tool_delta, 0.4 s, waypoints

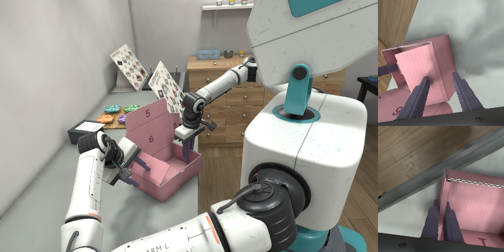R -35 597 826, -14 98 11, -63 0 -78, 9. L -186 535 650, 24 82 52, -60 55 -58, 51. Base. Camera 625, -2 48 88, 100 4 0

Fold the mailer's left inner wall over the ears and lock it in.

R501500504500501501491 L505493528472500501501 B500500500
